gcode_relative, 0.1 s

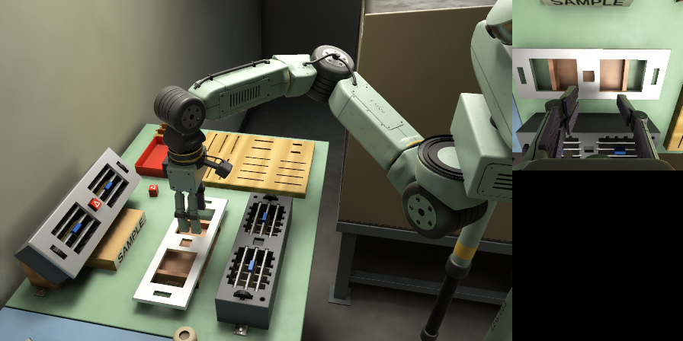R 701 38 84, -1 0 -100, 0 -100 0, 59. Base. Camera 428 666 706, 18 -78 -61, -98 -21 -2

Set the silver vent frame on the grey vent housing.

G91 G1 X5.6 Y4.8 Z-11.4
